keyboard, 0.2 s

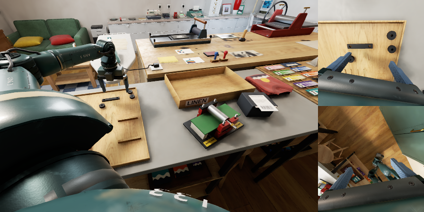R 463 236 -105, -1 100 -1, -16 -1 -99, 110. L -226 404 575, -1 100 -1, 100 1 0, 110. Base. Head 41 42. Camera 1330, 0 67 74, 100 0 0

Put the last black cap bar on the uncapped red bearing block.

L> a30 f6 w8 q10
